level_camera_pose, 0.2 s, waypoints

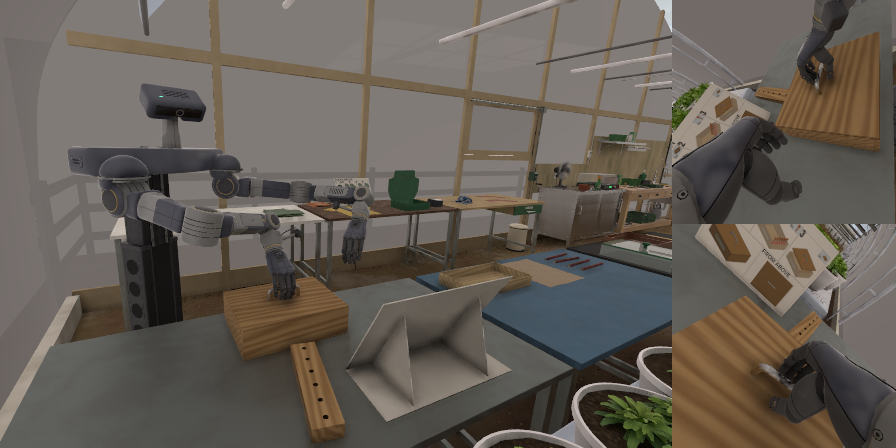R -150 470 1010, 0 100 0, 55 0 -84, 33, tips 15 21 125, 21 70 125, 4 69 125, -12 70 122, -28 72 110. L 62 391 1153, -1 100 0, 30 0 95, 58, tips 15 -10 124, 21 -83 125, 4 -84 125, -13 -84 122, -28 -85 109. Base. Camera 589, 1 23 97, 100 -3 0
R462618502500600500555500416033t500500500i500500500m500500500r500500500l500500500 L516598538499600500530500595058t500500500i500500500m500500500r500500500l500500500 B500500500

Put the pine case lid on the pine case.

R462617502500600500555501416058t500488500i500513500m500515500r500514500l501513499 L515598538499600500530500595059r500500501
